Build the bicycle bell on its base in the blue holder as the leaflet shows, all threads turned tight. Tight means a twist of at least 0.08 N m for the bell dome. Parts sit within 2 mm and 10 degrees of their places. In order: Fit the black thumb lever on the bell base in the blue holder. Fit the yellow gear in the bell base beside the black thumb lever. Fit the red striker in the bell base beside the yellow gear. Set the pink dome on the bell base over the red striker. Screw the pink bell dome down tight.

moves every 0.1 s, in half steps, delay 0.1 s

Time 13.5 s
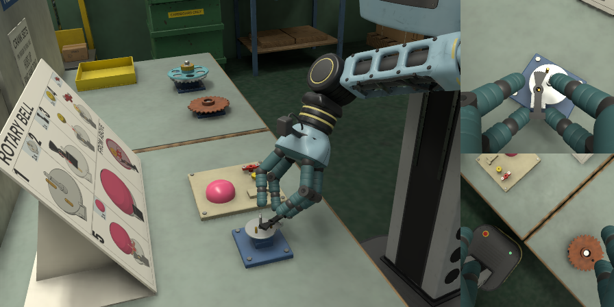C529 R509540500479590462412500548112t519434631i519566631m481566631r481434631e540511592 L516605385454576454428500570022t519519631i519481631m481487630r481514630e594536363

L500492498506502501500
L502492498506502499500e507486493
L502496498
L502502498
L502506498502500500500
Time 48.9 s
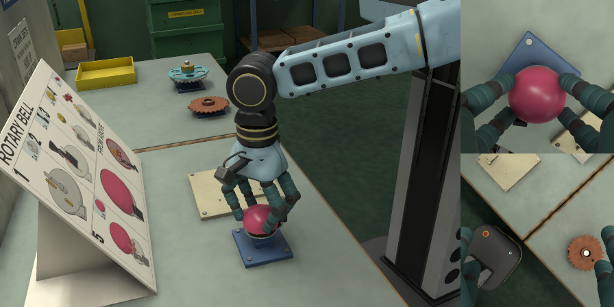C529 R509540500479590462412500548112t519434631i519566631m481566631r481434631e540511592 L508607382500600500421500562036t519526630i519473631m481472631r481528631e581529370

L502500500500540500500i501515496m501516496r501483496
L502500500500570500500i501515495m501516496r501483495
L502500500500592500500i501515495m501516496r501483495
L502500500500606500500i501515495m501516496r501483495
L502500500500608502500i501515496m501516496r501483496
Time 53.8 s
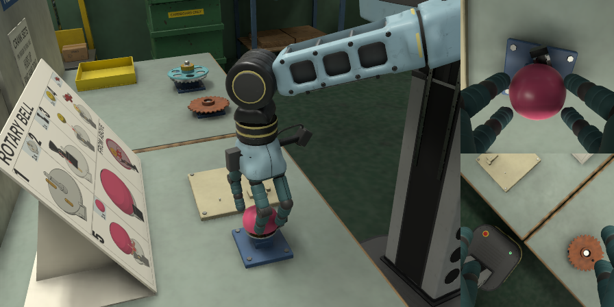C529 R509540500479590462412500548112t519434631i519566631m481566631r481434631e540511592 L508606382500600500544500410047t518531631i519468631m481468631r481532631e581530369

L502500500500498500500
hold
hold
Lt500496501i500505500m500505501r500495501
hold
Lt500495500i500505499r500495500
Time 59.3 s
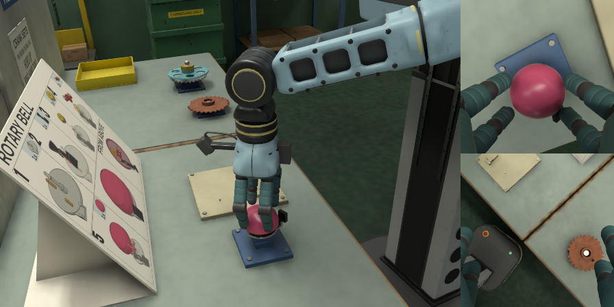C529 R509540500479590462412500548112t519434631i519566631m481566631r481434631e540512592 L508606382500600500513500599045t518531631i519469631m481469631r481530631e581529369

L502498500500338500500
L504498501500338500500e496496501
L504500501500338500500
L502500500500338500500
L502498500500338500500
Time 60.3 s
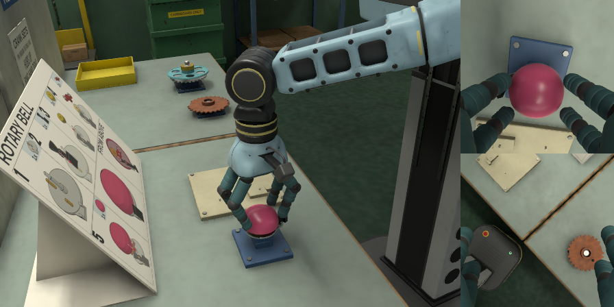C529 R509540500479590462412500548112t519434631i519566631m481566631r481434631e540511592 L508605382500600500413500450046t518531631i519469631m481469631r481531631e581529369

L502498500500338500500e498496502
L502500500500338500500
L502500500500342500500
L502502500500360500500
L502504500500386500500
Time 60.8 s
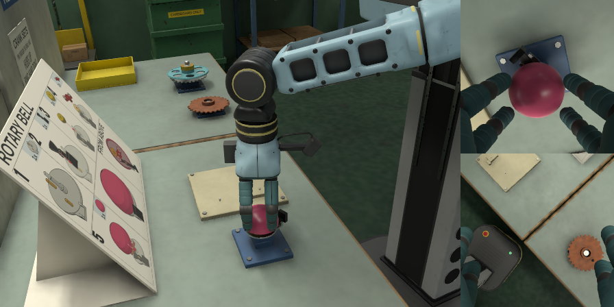C529 R509540500479590462412500548112t519434631i519566631m481566631r481434631e540511592 L508606382500600500505500400046t518531631i519469631m481469631r481531631e581529369

L504504501500426500500
hold
hold
hold
hold
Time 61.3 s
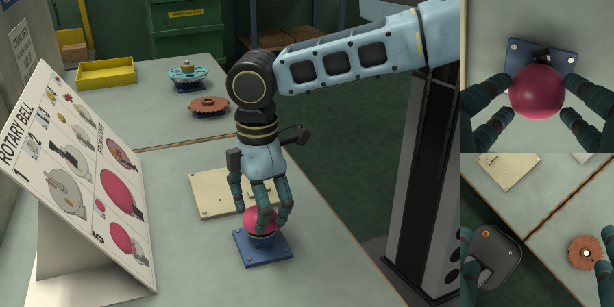C529 R509540500479590462412500548112t519434631i519566631m481566631r481434631e540511592 L508606382500600499546500411046t518531631i519469631m481469631r481531631e581530369

hold
Lt500495500i500505500m500505500r500495500
hold
Lt500495500m500505500
Lt500495500i500501500m500505500r500495500
Lt500499500i500502500m500503500r500498500
Lt500496499i500508498m500508498r500493498
Lt500493498i500514497m500513496r500488497
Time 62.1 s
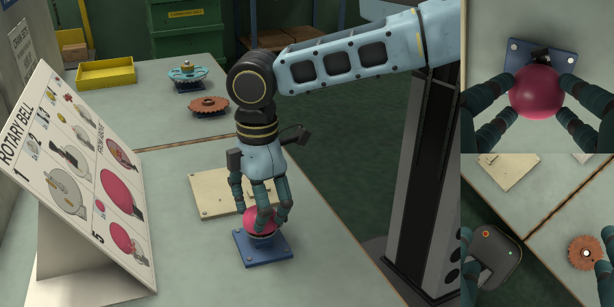C529 R509540500479590462412500548112t519434631i519566631m481566631r481434631e540511592 L508606382500600499545500411038t518527631i519472631m481473632r481526631e581530369

Li500512497m500512497r500489497
L502498500502514500500t500495499i500509498m500509498r500492498
L502498498502540500500m500508498
L502500498500578500500
L502500500500614500500
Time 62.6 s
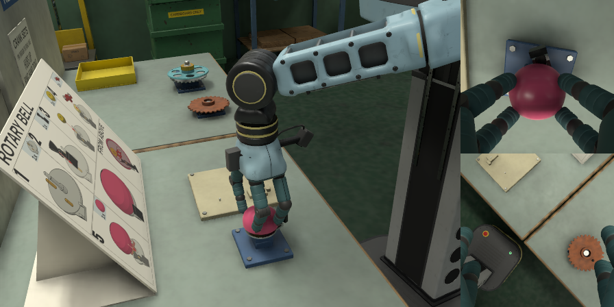C529 R509540500479590462412500548112t519434631i519566631m481566631r481434631e540511592 L508606382500600500535500406036t519526631i519474631m481475631r481526631e581530369

L502500500500640500500t500494499i500510498m500509498r500490498
L502500500500654500500t500493498i500511497m500511497r500489497
L502498500500658502500t500492498i500512497m500512497r500488497e500494500
L502498500500660502500
L502498498500660502500i500513497r500488497
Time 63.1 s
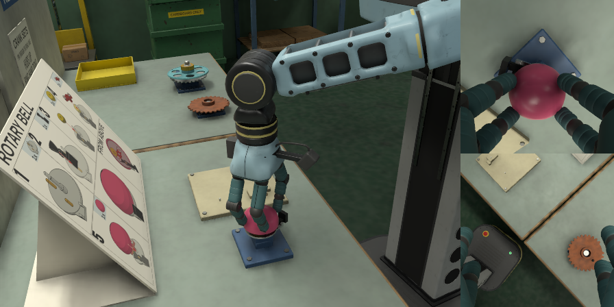C529 R509540500479590462412500548112t519434631i519566631m481566631r481434631e540511592 L508606382500600500443500418035t519525631i519474631m481475631r481525631e581530370

L502498498500662502500
L502500498500662502500
L502500500500662502500
L502500500500662500500
L502500500500662500500
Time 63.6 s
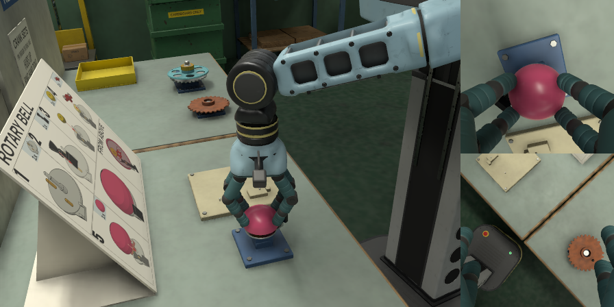C529 R509540500479590462412500548112t519434631i519566631m481566631r481434631e540511592 L508606382500600500401500515035t519525631i519474631m481475631r481525631e581530369

L500500500500662500500
L502500498500660502500e500494500
L502498498500660502500
L502498498500660502500
L500498500500662502500
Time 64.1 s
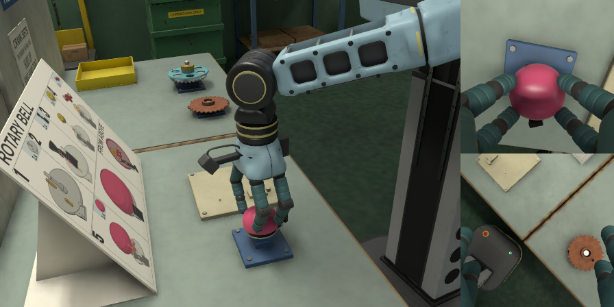C529 R509540500479590462412500548112t519434631i519566631m481566631r481434631e540511592 L509606382500600500469500595034t519525631i519474631m481475631r481525631e581529369

L500500500500662502500
L502500500500662500500
L502500500500662500500
L502500500500650500500
L502500500500628500500
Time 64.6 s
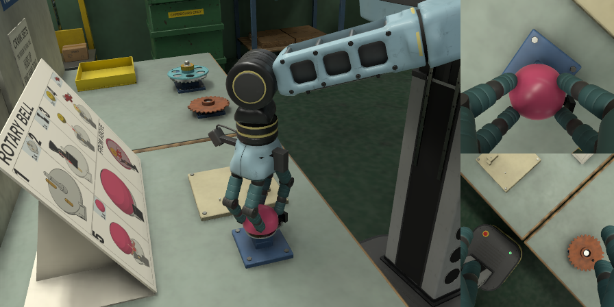C529 R509540500479590462412500548112t519434631i519566631m481566631r481434631e540511592 L508606382500600500572500570034t519525631i519475631m481475631r481525631e581529369

L502498500500592500500
L502498500500554500500
hold
hold
hold
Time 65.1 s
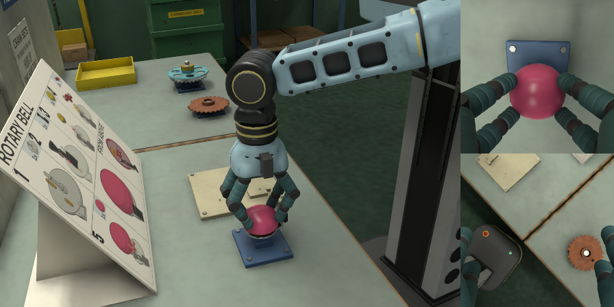C529 R509540500479590462412500548112t519434631i519566631m481566631r481434631e540511592 L508606382500600500597500525034t519525631i519475631m481475631r481525631e581530369

hold
Lt500495499i500509498m500509498r500491498
Lt500498499i500503499m500503499r500497499
L502496500t500501500i500499500m500499500r500501500
L502494500500496500500t500503500i500497500m500497500r500503500
L502494500500474500500t500504500i500496500m500496500r500504500
L502494500500444500500
L502496498500404500500m500497500e496494501
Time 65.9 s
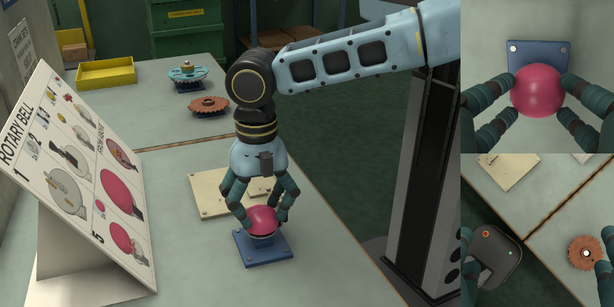C529 R509540500479590462412500548112t519434631i519566631m481566631r481434631e540511592 L508606382500600500596500528040t519528631i519472631m481473631r481528631e581529369

L502498498500372500500t500501500
L502500498500352500500t500501500i500499500m500498500r500501500
L502498500500344500500
L502498500500340500500
L502498500500340500500
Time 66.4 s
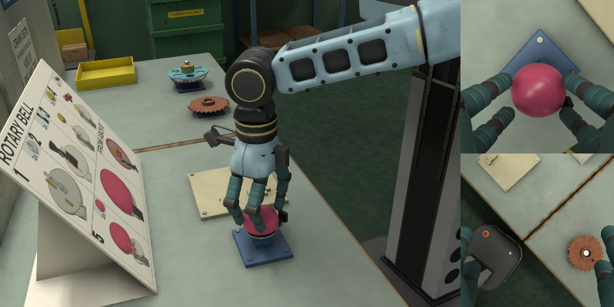C529 R509540500479590462412500548112t519434631i519566631m481566631r481434631e540512592 L508605382500600500545500589044t519530631i519470631m481470631r481530631e581529369

L502498500500338500500
L502500500500338500500
L502500500500338500500e498496502
L502500500500340500500
L502498500500340500500
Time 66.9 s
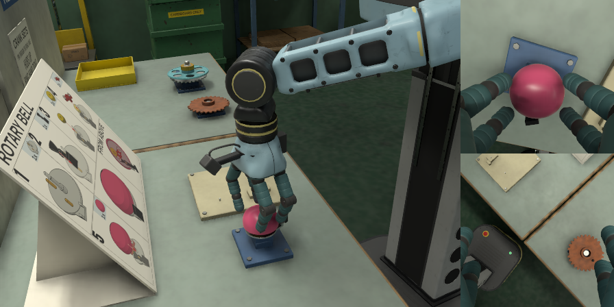C529 R509540500479590462412500548112t519434631i519566631m481566631r481434631e540512592 L508605382500600500440500580045t519530630i519470631m481469631r481530631e581529369

L502498500500340498500
L502498500500338498500
L502498500500338498500
L502500500500338498500
L504500501500340500500
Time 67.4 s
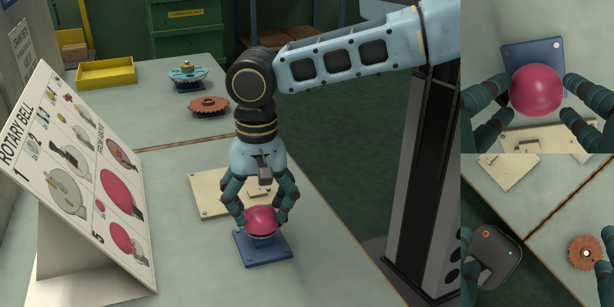C529 R509540500479590462412500548112t519434631i519566631m481566631r481434631e540511592 L508605382500600500402500481045t519530630i519470631m481469631r481530631e581529369

L504500501500340500500
L504500501500340498500e498496502
L502500500500338498500
L502500500500342498500
L502502500500362500500
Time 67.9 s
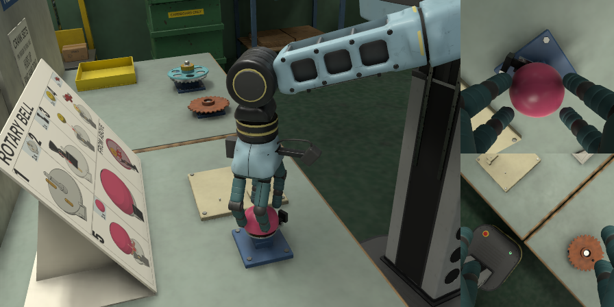C529 R509540500479590462412500548112t519434631i519566631m481566631r481434631e540511592 L508606382500600500473500404045t519530630i519470631m481469631r481530631e581529369

L502504498500388500500
L502504498500428500500
L502502498500460500500
L502500500
hold
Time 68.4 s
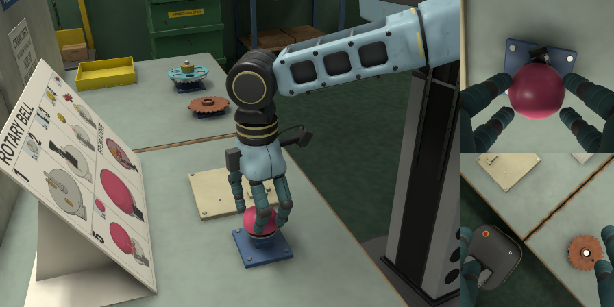C529 R509540500479590462412500548112t519434631i519566631m481566631r481434631e540511592 L508606382500600500543500410045t519530630i519470631m481469631r481530631e581529369

hold
hold
Lt500496500i500505500m500505500r500496500
hold
Lt500496500r500495500
Lt500501500i500499500m500505500r500496500
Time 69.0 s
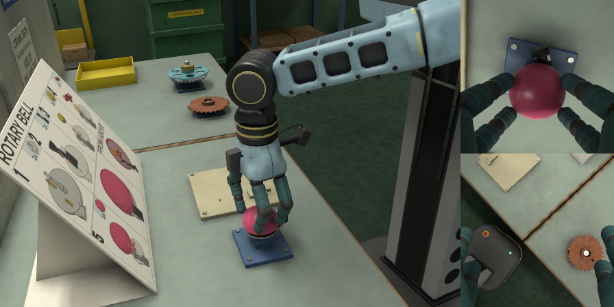C529 R509540500479590462412500548112t519434631i519566631m481566631r481434631e540511592 L508606382500600500545500411039t519528631i519472631m481472631r481528631e581529369

Li500499500m500499500r500496500
Lt500499500i500502500m500501500r500499500
Lt500495500i500508499m500507499r500494499
Lt500492498i500513497m500513497r500489497
L502498500500516500500m500512497
L502500500500542500500
L502500500500578500500t499494499
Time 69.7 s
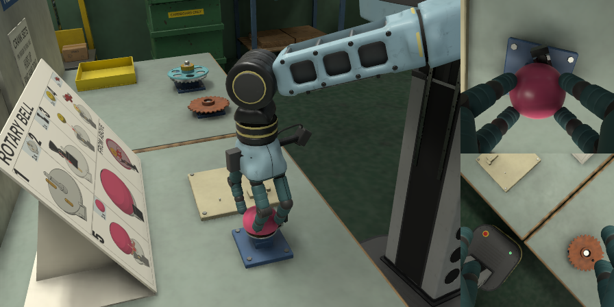C529 R509540500479590462412500548112t519434631i519566631m481566631r481434631e540511592 L508606382500600500544500410036t519526630i519474631m481475631r481524631e581529369

L502500500500614500500r500490497
L502500500500640500500t499493499i500512497m500511497r500488497
L502500500500654502500
L502500500500658502500r500489497
L502500498500660502500e500494500
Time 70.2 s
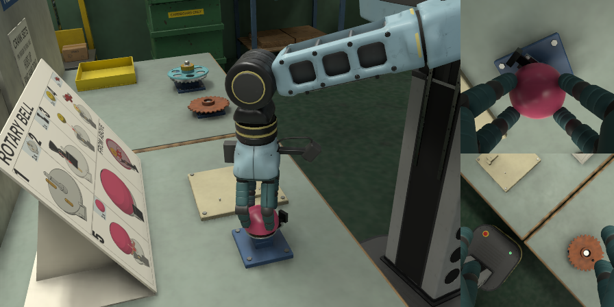C529 R509540500479590462412500548112t519434631i519566631m481566631r481434631e540511592 L508606382500600500471500404035t519526630i519474631m481475631r481524630e581530370

L502500498500660500500
L502500498500662500500
L502500498500662502500
L502500498500662502500
L502500498500662502500
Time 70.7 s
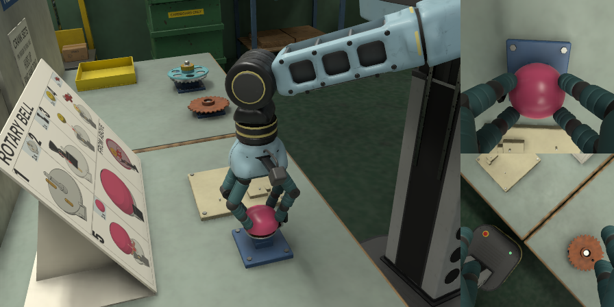C529 R509540500479590462412500548112t519434631i519566631m481566631r481434631e540511592 L508606383501600500401501483035t519526630i519474631m481475631r481524630e581529370

L502500498500660502500
L500500500500660502500
L500500500500660502500
L500500500500662502500
L502500500500662500500e493494503
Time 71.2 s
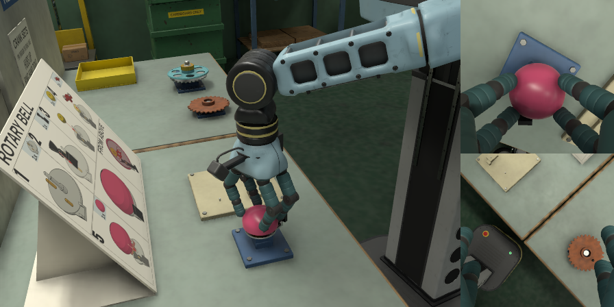C529 R509540500479590462412500548112t519434631i519566631m481566631r481434631e540511592 L508606382500600500441500580035t519526630i519475631m481475631r481524630e581530369

L502500500500662500500
L502500500500662500500
L502500500500662502500
L502500500502662502500
L502500500500650500500
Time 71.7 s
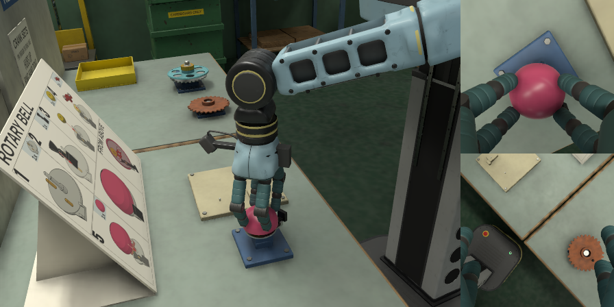C529 R509540500479590462412500548112t519434631i519566631m481566631r481434631e540511592 L508606382500600500546500589035t518526630i519475631m481475631r481524630e581529369

L502500500500628500500
L500500500500592500500
L500500500500554500500
hold
hold
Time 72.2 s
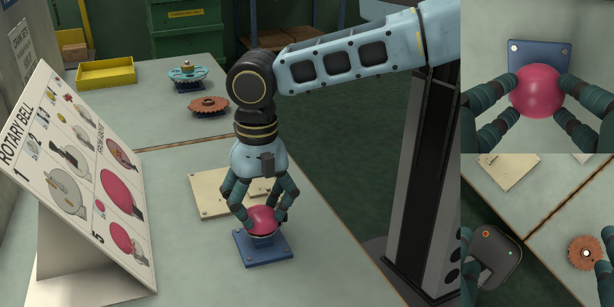C529 R509540500479590462412500548112t519434631i519566631m481566631r481434631e540511592 L508606382500600500596500527034t518526630i519475631m481475631r481524630e581529369

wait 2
L502500500t500495499i500508498m500509498r500492498
L502498500t500498499i500503499m500503499r500497499
L502496500t500501500i500499500m500499500r500501500
L502494498500496500500t500503500i500497500m500497500r500503500
L502494500500474500500t500504500i500496500m500496500r500504500
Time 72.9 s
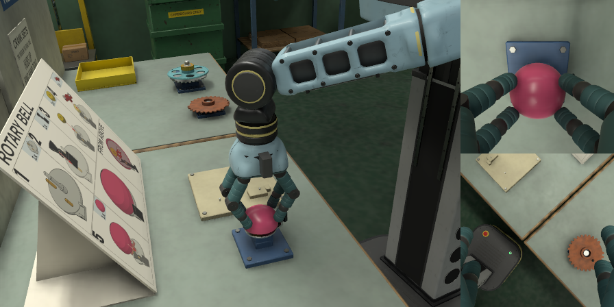C529 R509540500479590462412500548112t519434631i519566631m481566631r481434631e540511592 L508606382500600500597500524037t519527630i519474631m481474631r481525630e581529369

L502496500500444500500r500503500
L502496500500404500500t500501500i500497500m500497500r500503500
L502498500500372500500t500501500r500503500e498496502
L502498498500352500500i500498500
L502498500500342500500t500501501
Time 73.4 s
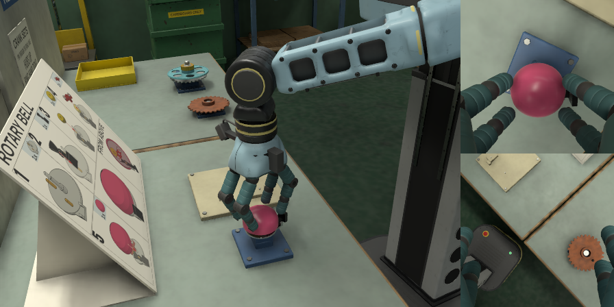C529 R509540500479590462412500548112t519434631i519566631m481566631r481434631e540512592 L508605382500600500572500570044t519530630i519470631m481470631r481530630e581529369

L504498501500340500500r500501501
L504500501500338500500m500499501
L504500501500338500500
L502500500500338500500m500499500
L502498500500338500500e498496502
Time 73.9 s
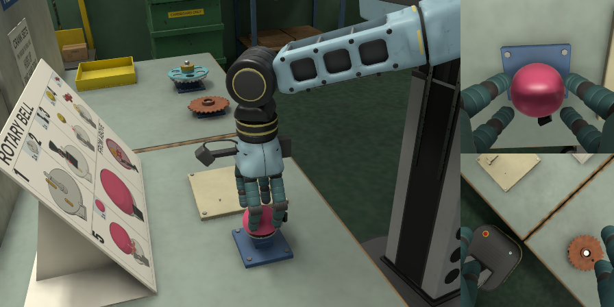C529 R509540500479590462412500548112t519434631i519566631m481566631r481434631e540511592 L508605382500600500470500595046t519531631i519469631m481469631r481531631e581529369

L502498500500338498500
L502498500500340498500
L502500500500340498500
L502500500500340500500
L502500500500338500500
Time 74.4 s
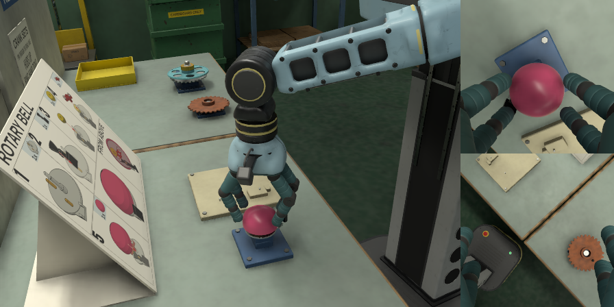C529 R509540500479590462412500548112t519434631i519566631m481566631r481434631e540511592 L508605382500600500401500515046t519531631i519469631m481469631r481531631e581529369

L502498498500338500500
L502498498500338498500
L504500501500338498500e493496503
L502500500500338498500
L502500500500338500500
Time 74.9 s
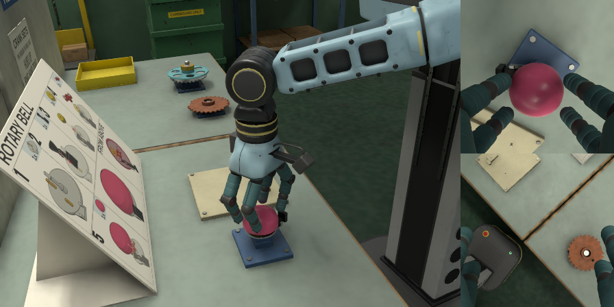C529 R509540500479590462412500548112t519434631i519566631m481566631r481434631e540511592 L508605382500600500443500418046t519531631i519469631m481469631r481531631e581529369

L502500500500342500500
L502502500500362500500
L502504500500388500500
L502504500500428500500
L502502500500462500500
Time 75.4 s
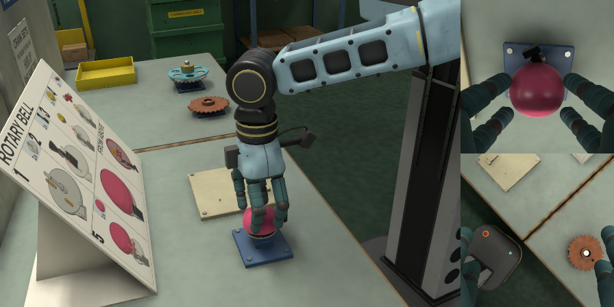C529 R509540500479590462412500548112t519434631i519566631m481566631r481434631e540511592 L508606382500600500535500406046t519531631i519469631m481469631r481531631e581529369

hold
hold
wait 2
Lt500495500i500504501m500505501r500495500
Lm500505501
Lt500495500i500504500m500505500r500494500
